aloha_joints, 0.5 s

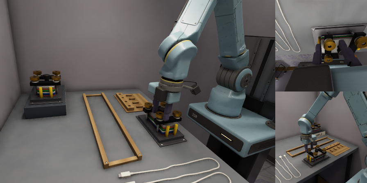R joints -1 29 17 116 -25 43 7, 491 109 88, 0 0 -100, 15 -99 0, 43. Torso joints 516. Camera 769 461 318, -42 -84 -34, -91 41 11
[-0.013, 0.500, 0.304, 2.026, -0.431, 0.756, 0.128, 0.60, 0.516]

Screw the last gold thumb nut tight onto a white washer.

[0.222, 0.513, 0.579, 2.091, -0.656, 0.773, -0.823, 0.60, 0.516]
